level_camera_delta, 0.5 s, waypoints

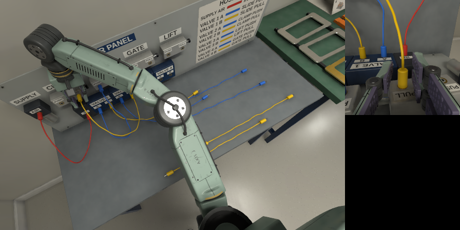R -393 524 339, -20 98 -7, -86 -21 -46, 28. Base. Camera 753, -7 89 44, 100 8 0

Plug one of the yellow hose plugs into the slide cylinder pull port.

R530472482500504499500
